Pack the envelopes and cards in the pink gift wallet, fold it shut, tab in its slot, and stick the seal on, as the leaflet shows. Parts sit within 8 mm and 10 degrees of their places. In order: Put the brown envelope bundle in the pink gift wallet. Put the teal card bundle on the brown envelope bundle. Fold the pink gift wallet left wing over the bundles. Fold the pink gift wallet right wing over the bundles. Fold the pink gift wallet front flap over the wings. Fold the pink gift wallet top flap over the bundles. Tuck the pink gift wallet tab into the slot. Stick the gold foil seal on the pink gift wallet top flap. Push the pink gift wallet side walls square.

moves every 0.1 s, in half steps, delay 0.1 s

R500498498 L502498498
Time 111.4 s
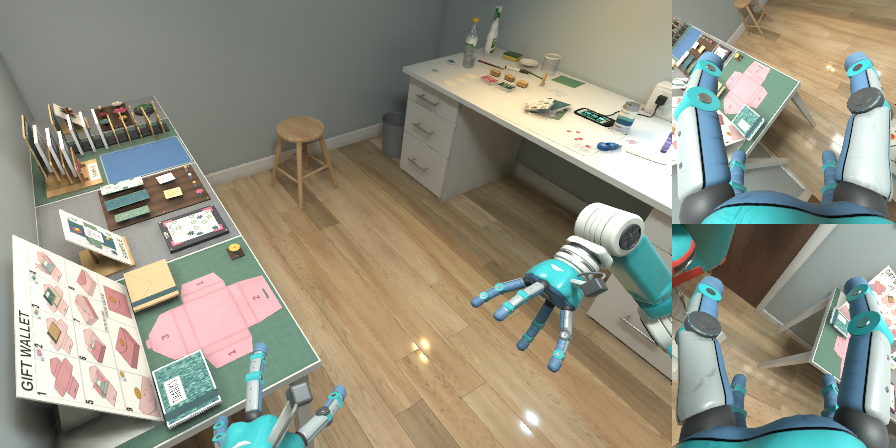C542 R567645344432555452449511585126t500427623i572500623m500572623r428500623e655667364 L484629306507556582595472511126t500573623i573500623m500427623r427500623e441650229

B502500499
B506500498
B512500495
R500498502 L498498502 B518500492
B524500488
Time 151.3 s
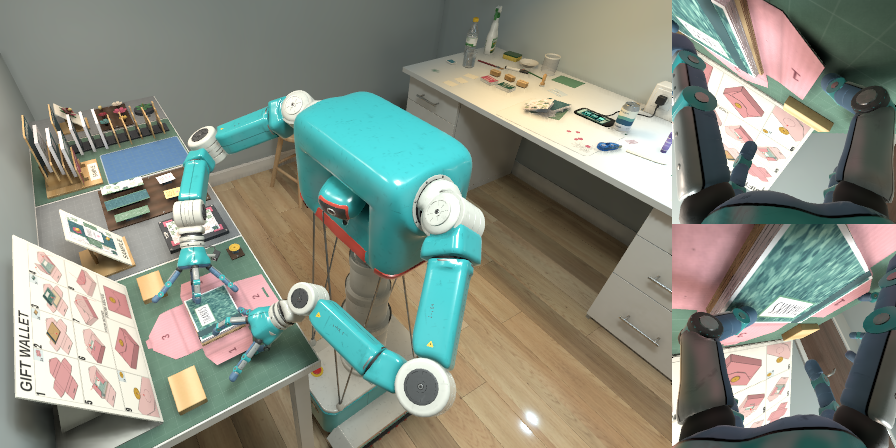C542 R415713415512567427537428441069t500459623i596500609m500541624r407500611e405672527 L442713385420559491559581501090t500552623i590500614m500448623r408500612e539681341

hold
Rt500488500
hold
Rt500489500 L500498502
L499498506
L497498513
L496490511e488496501
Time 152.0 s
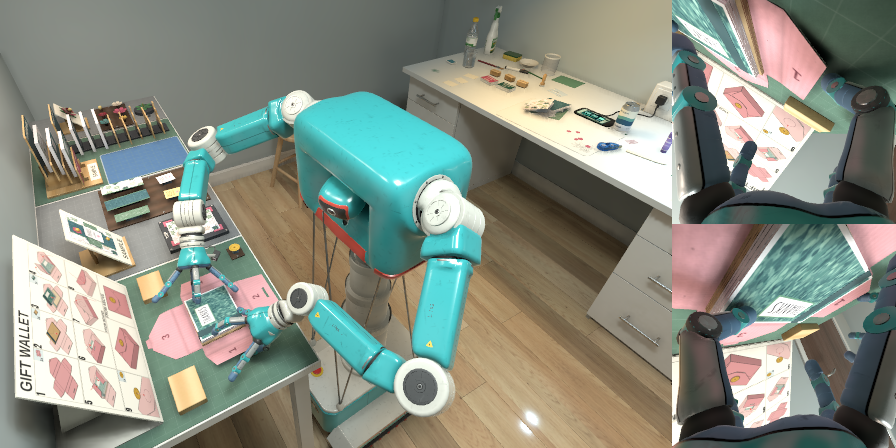C542 R415713415512567427537428441069t500459623i596500609m500541624r406500611e405672527 L442713385420559491559581501090t500552623i590500614m500448623r408500612e538682341

L496480509e485490499
L494476511e484492501
Rt500490501 L493476514e482494502
L490478519
L488480521
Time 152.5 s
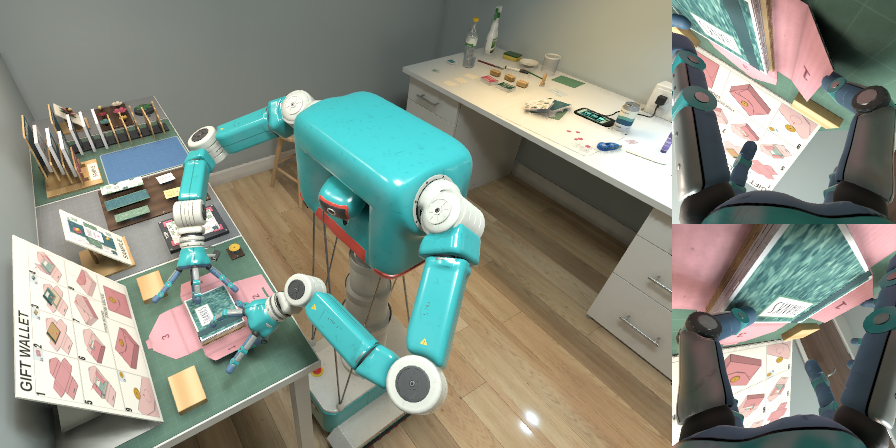C542 R415713415512567427537428441069t500459623i596500609m500541624r406500611e405672527 L441708388420559491559581501090t500552623i590500614m500448623r408500612e533679341

L488484521
Rt500490501r497500497 L488490521
L492502512
L498514502
Rt500490501 L500520500t500500499
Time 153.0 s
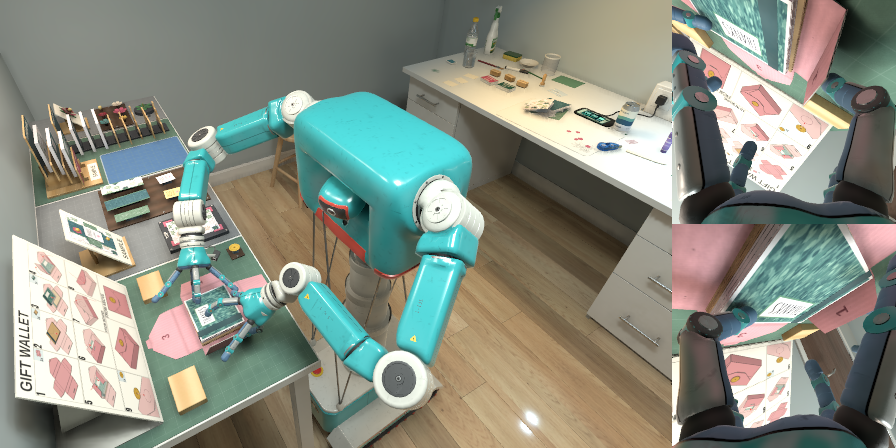C542 R415713415512567427537428441069t500459623i596500609m500541624r406500611e405672527 L438707392420559491559581501090t500552623i590500614m500448623r408500612e530681343

L499520504
L495520507
L494516511498502502500
L496500517493514506500
L497484523488524509500
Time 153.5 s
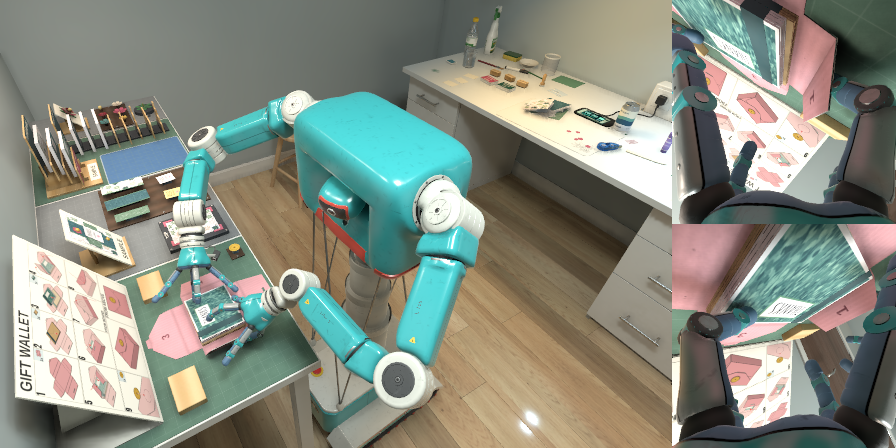C542 R415713415512567427537428441069t500459623i596500609m500541624r406500611e405672527 L437712394419558492558581499090t500552622i590500614m500448623r408500612e530683345

L497476525486530511500t500500501e499474484
L498478527484532512500
L498480529484532512500t500499501
L496484529486532511500
L496488529486532509500
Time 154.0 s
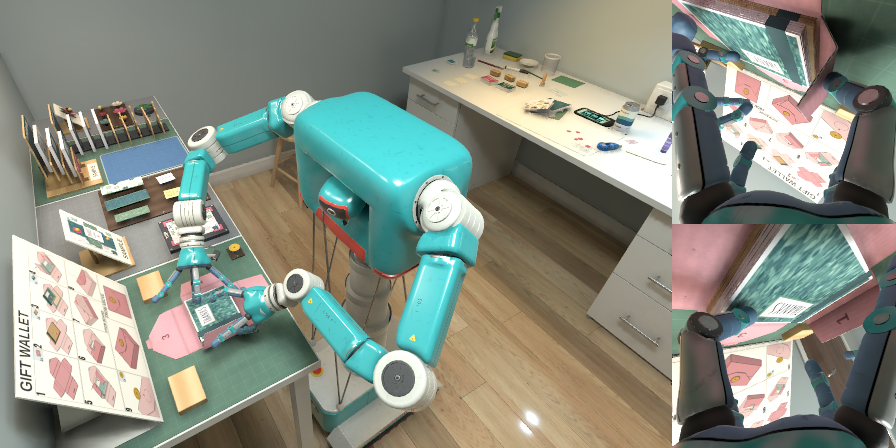C542 R415713415512567427537428441069t500459623i596500609m500541624r406500611e405672527 L437706401413549508545585472090t500552623i590500614m500448623r408500612e530677341

L496494529484532510500t500499500
Rt500491501 L496500529484532512500
L496502528486530511500
L497498525486530511500
L497494525486530511500
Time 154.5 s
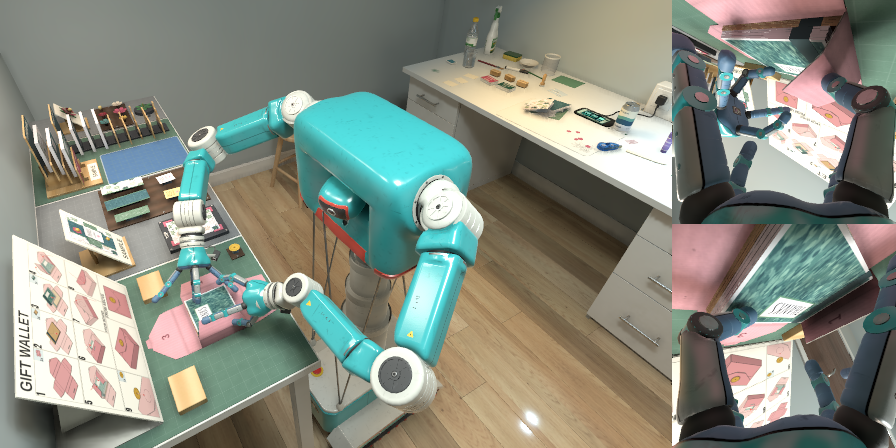C542 R415713415512567427537428441068t500459623i596500609m500541624r406500611e405672527 L436706409414543527525582449090t500552623i590500614m500448623r408500612e528673340

L495494524490522508500
L493494522493514506500
L492502518
R500504502500502498500 L494514511498502500500
R495498505499514496500 L497522505
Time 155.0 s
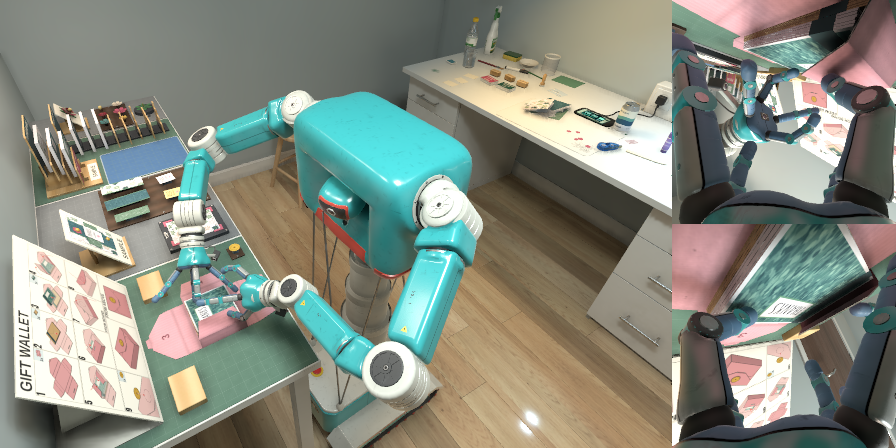C542 R415713415512567427537428440068t500459623i596500609m500541624r406500611e405672527 L434706415416540537512579440089t500551623i590500614m500448623r408500612e524672341

R488490511499528494500 L498522502
R483486516501534494500t500491500 L500512500
R482484520499534494500t500494500 L502502500t500502500
R477484526499534494500t500498500 Lt500504500
R474486530499534494500t500505500 Lt500505500
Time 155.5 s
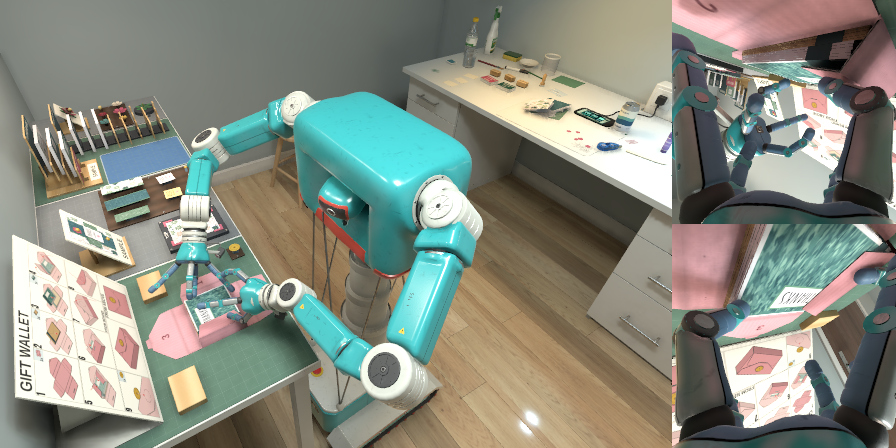C542 R410711419496566425516427434077t500451624i596500609m500541624r406500611e407676532 L434709415416540537512579440086t500548623i590500614m500448623r408500612e525674342

R471490535499534494500t500507500
R471494537499534494500 Lt500506499
R471496537499534494500t500504500 Lt500507499
R473500535499534494500
R474506532499534494500 Lt500507500
